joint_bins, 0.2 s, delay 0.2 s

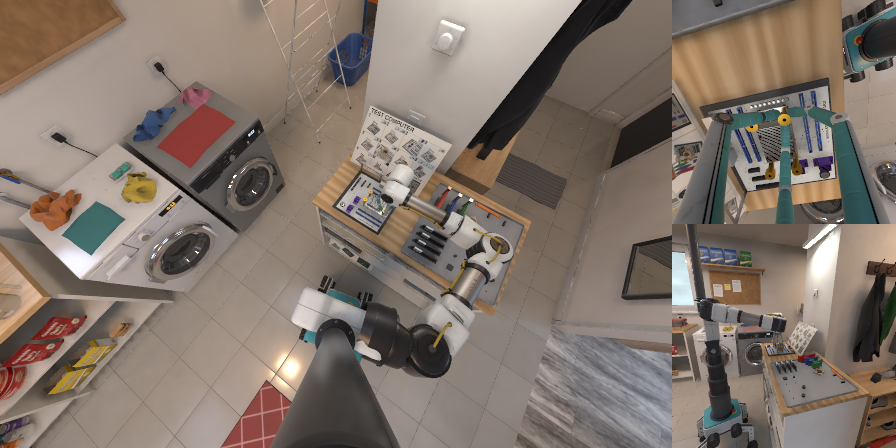R joints 78 29 -88 108 78 -90 -45, 538 -34 79, 1 0 -100, -56 83 0, 13, tips 0 -13 199, 13 4 199, -9 8 199. Torso joints 425. Base. Camera 38 15 1064, 33 14 -93, 37 -93 0

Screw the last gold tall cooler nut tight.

128 128 128 127 128 128 128 0 128 128 128 127 130 129 127 127 128 128 128 128 128
